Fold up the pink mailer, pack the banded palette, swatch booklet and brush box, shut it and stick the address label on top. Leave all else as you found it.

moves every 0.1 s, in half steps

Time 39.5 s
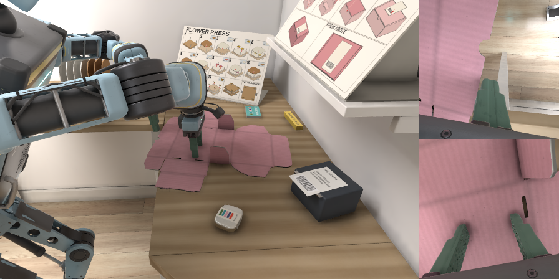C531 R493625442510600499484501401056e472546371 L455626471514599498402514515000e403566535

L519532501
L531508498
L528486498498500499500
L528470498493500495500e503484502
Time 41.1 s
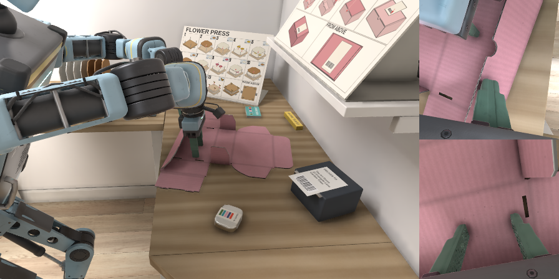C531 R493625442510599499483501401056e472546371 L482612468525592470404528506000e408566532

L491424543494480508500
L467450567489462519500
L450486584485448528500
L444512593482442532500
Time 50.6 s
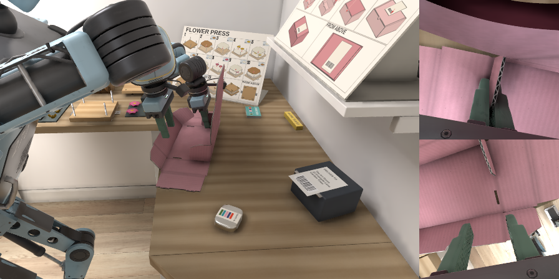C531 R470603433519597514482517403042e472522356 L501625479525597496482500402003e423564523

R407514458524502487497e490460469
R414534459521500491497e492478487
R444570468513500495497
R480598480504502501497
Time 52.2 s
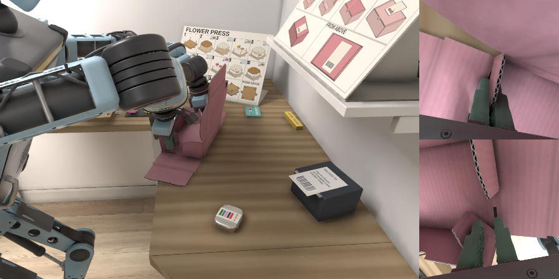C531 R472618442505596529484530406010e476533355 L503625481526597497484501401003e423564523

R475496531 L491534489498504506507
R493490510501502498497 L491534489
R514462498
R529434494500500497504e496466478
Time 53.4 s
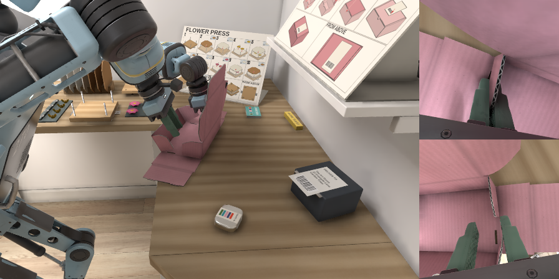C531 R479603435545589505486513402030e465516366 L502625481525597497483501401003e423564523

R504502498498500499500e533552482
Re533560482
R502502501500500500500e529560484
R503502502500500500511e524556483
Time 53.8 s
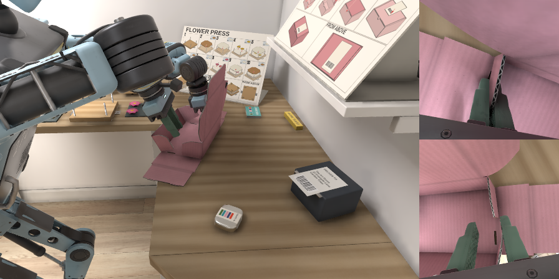C531 R479603435545589505486513402032e472528362 L502625481525597497483501401003e423564523

R507502493494502488500e507532507
R511506481484504471513
R509506477476506461500
R510504475476508458500
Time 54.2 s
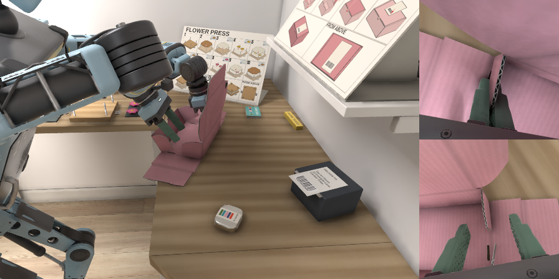C531 R481604431563577493484504401052e471530367 L502625481525597497483501401003e423564523

R508502481482504470500e484504536
R506502492492502487500
hold
hold
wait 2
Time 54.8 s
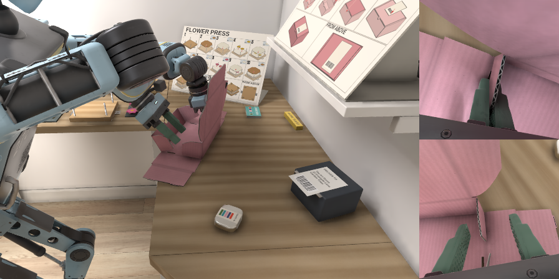C531 R481604429570570487482500402052e469531372 L502625481525597497483501401003e423564523

R500502500
R498502499
hold
hold
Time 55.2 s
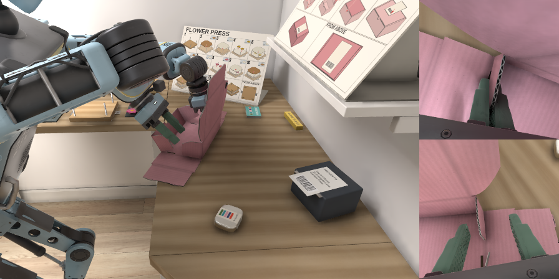C531 R481604429570570487482500402052e469531372 L502625481525597497483501401003e423564523

R495538514501510506500e503542517 L495534494
R489572526503518510500e502588531 L495534497
R490582527503518510500e502604528
R499572522501514508497e498588520 L494534498
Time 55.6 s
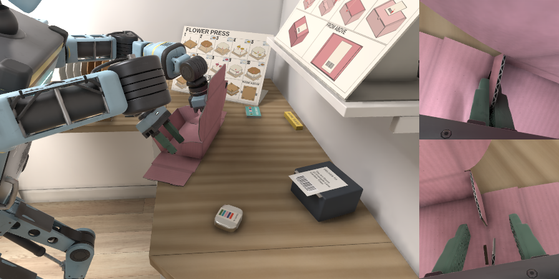C531 R479617433564575481471500404052e469545376 L502625481525597496483501401003e423564523

R516552509501508506500
R528534498501502506500
R532518496502500504497 L495534497499502504500
R532516496
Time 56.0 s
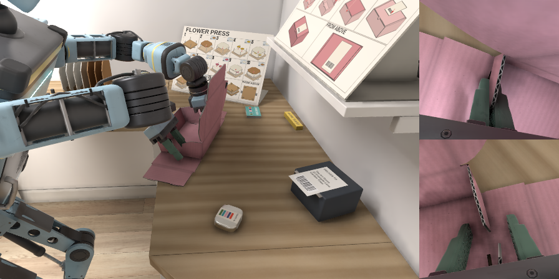C531 R483622433560577481469500405046e470552375 L502625481525597497483501401003e423564523

R521514498500500500497
R510512500
R504510501497500498497
hold
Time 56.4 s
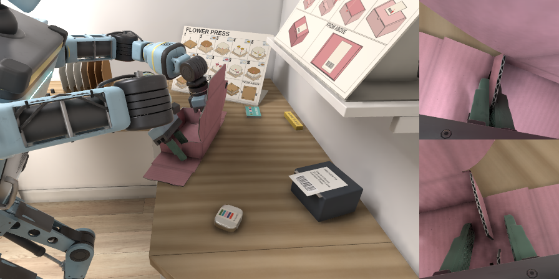C531 R485623433560578481470500405040e471553374 L502625481525597497483501401003e423564523

R502508501498500496497
hold
R502508501500500497497
hold
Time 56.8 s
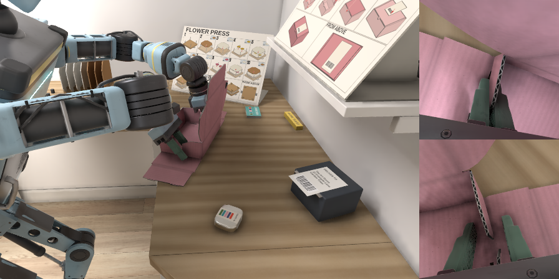C531 R485623433560578481470501405034e471553374 L502625481525597497483501401003e423564523

R502510501497500498497
hold
R502508501498500496497
hold
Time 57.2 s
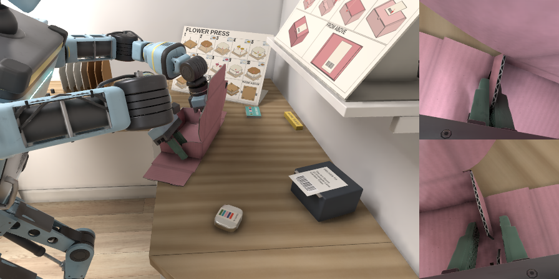C531 R485623433560578481470500405028e471553374 L502625481525597497483501401003e423564523

R500508500498502496497
hold
R502510501498500499497
hold
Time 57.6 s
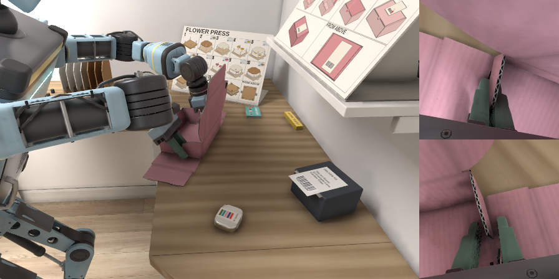C531 R485623433560578481470500405022e471553374 L502625481525597497483501401003e423564523

R503508500498500496497
R502508501
hold
R502510501497500498497
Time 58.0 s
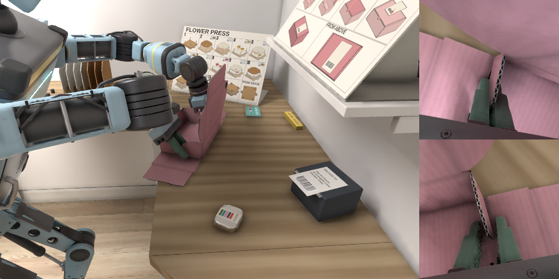C531 R485623433560578481470500405016e471553374 L502625481525597497483501401003e423564523

hold
R500510500500500497497
hold
R501510498497500498497
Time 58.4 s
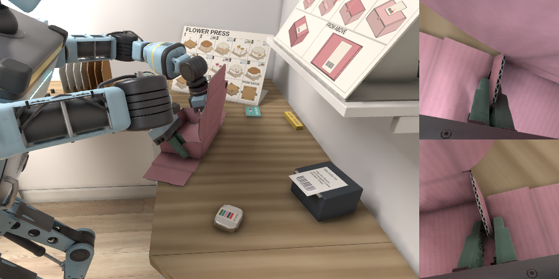C531 R485623433560578481469500405011e471553374 L502625481525597497483501401003e423564523

hold
R500508500498498496497
hold
R501510498498498496497
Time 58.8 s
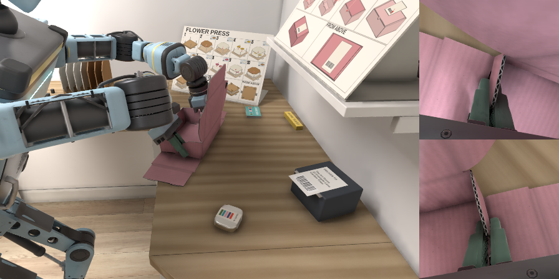C531 R485623434560578481469500405003e471553374 L502625481525597496483501401003e423564523

hold
L494532498
R501518498 L494528498
R503524500 L494524498
R508526496497496498507 L492524497499496504500
R513526492497492498500 L491524496499492504500
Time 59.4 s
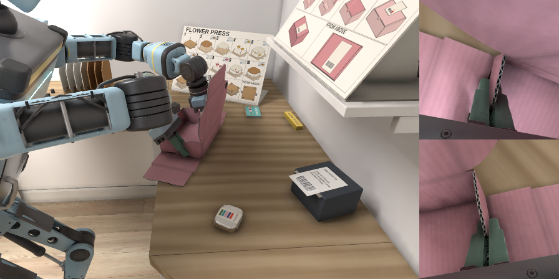C531 R485623434560578482470500404003e471553374 L502625481525597497484501401003e423564523

R523524485497484498500e509492480 L487524494499484504500
R534522480499474494500 L484524491498476503500
R542520476499470494500 L484524488498472503500
R543520477499468494500 L484524484498470503500
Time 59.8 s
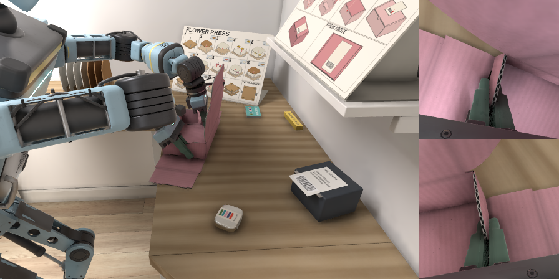C531 R490623432561578490483500401003e473550368 L500625480525597501498501400003e423564523

R545522478499468494500 L484524484498472503500
R541522480499470494500 L486524485498476503500
R535522486500476497507 L488524486498480503500
R526522487500482497500 L491524489498486503510
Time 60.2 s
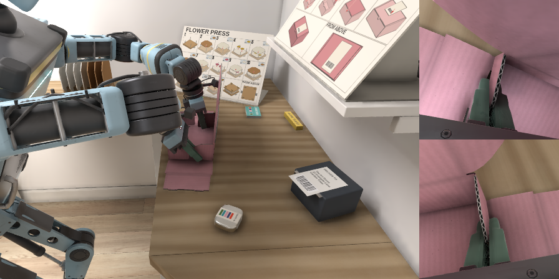C531 R496623429563578500501500400003e476548360 L497625478525597505516501401003e423565523

R520524492
L497516493
R511526495 L499474492
L499424494e501460506
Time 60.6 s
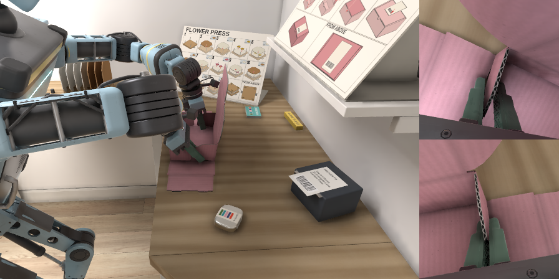C531 R497624429563578502504500400003e477548359 L496623477523597505519501402013e424565523

L504394515497502500500e494446513
L499408539499506502500
L495452575499510504500
L493492606499514504500
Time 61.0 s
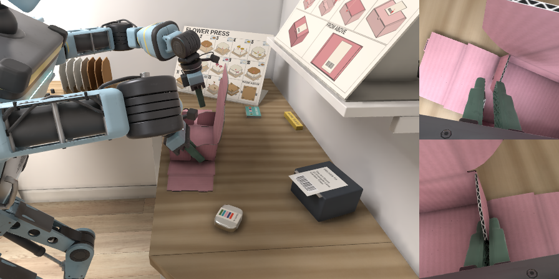C531 R497624429563578503504501400003e477548358 L495604486523597504515501401013e419556527

L493516620499516504500
L493520620499516504500e450500528
L494536616500510503500e461504521
L497546604502504501500e467510516
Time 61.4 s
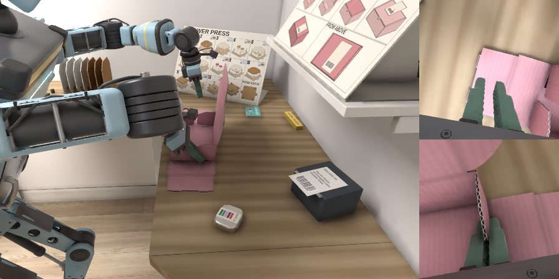C531 R497624429563578503505500400003e477548358 L493608511521598501505500400013e409557533

L499536563502502501500
L501516523
L503504502
hold
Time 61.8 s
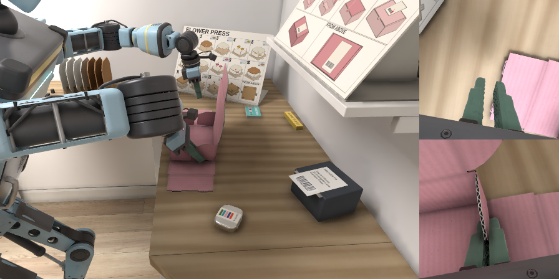C531 R497624429563578503505500400003e477548358 L493613519521598502504501400013e406558534

hold
hold
L504502498
hold
L504502498
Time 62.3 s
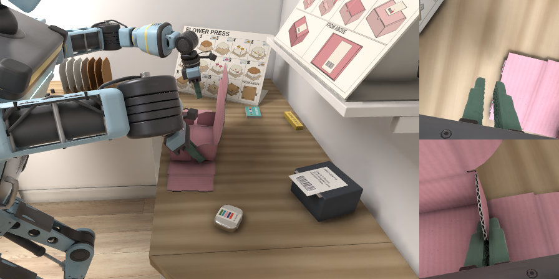C531 R497624429563578503505500400003e477548358 L493613519521598502504501400013e406558534

hold
hold
hold
L509534504500504500500
L513564506500508500500
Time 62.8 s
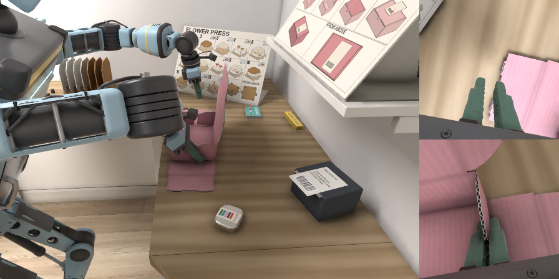C531 R497624429563578503505500400003e477548358 L493615519521598502502501400013e407559534

L510572507
L506556502500504500500
R511524495500498497500 L504532488
L503512478497502500500
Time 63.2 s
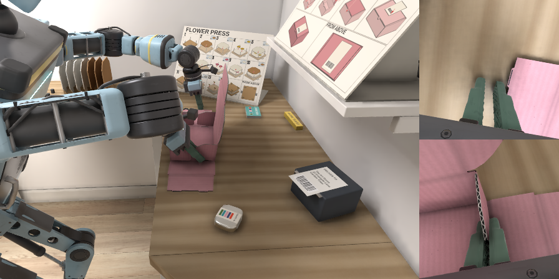C531 R497624429563578503505500400003e477548358 L494626519521598501499501400013e408563533

L503502478478500499500
L504496481460500498500
L504492481450500498500
L505488479446500496500
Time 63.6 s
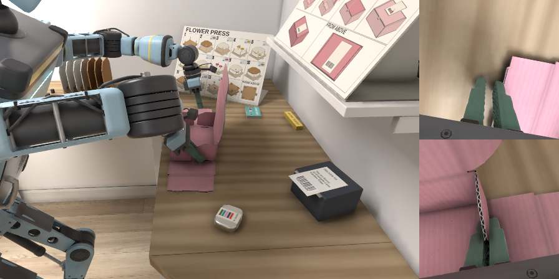C531 R497624428563578503505500400003e477548358 L494625517522595479500479402011e406565534

L506488477447500494500e494512501
L505490476447500494500
L505488472446498493500
L506482465450496491507
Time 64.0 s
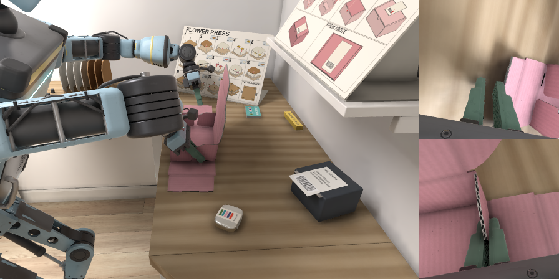C531 R497624428563578503504500400003e477548358 L494622514526580446500444417013e404568534

L506466457461488482500
L505448452474480474516
L508440447488474472500
L512442445495472472520
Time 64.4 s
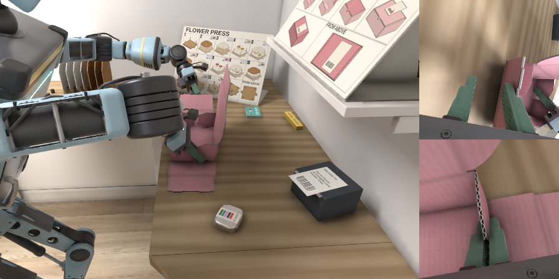C531 R497624428563577503505500400003e477548358 L495612505546563437499429429034e393569537

L516454433499474474500
L518468430501478478512e480482508
L521488429500486486500
L522504432501492491500
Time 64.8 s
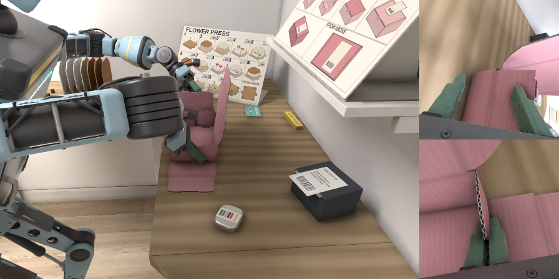C531 R497624428563577503505500400003e477548358 L498604490564554446499429429060e388566539

L521524439500496497500
L518532451500498500500
L511538461507500500500
L506540467517500500494
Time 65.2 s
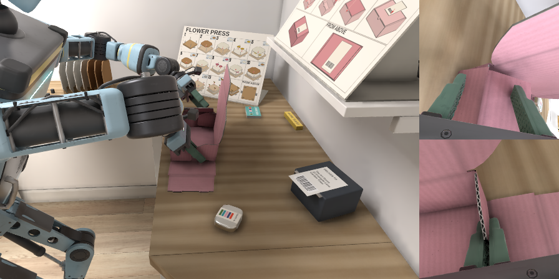C531 R497624428563577503504500400003e477548358 L500609479566553448499431428060e393568538

L503534478533500502500e529488494
L501528491548500502495e532482493
L503526495557502503500
L503528495560502509494
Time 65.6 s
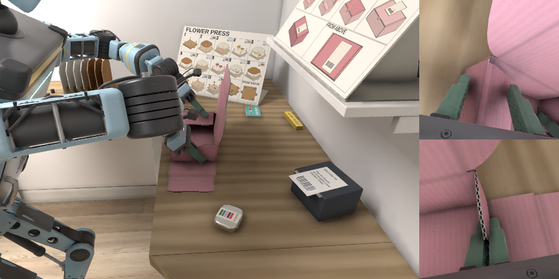C531 R497624428563577503504500400003e477548358 L500614475567567466499456410050e400566536

L504530501562502512500
L505530503562502512495
L505526511561502511500
L503522517559500510490e560492467
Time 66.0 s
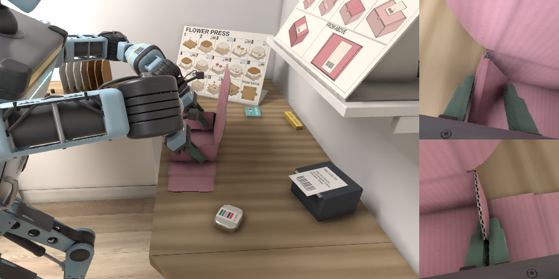C531 R497624428563577503504500400003e477548358 L500618476562579499499500400039e412566530

Re498502506 L503514524549500508481
L502510518531500505490
L500510514517500504490
L497508518509498504490
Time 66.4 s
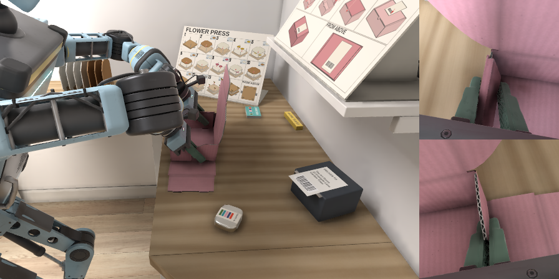C531 R498624428563578503504500400003e477547359 L500619479560578518498524403021e417564528

L497510515495498504490
L500508507482498502491
L500508503473498500491
L502508501470498501493
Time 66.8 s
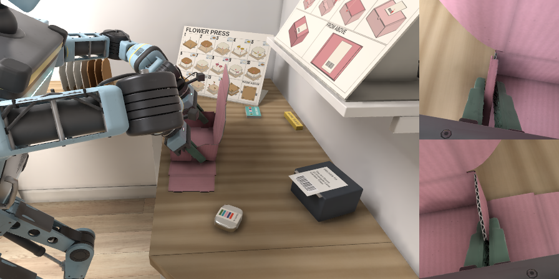C531 R498624428563577503505500400003e477547358 L499619480560580506498509400012e412565530

L500506503480498500494
L502508504493498500495
L501508506500500500495
hold
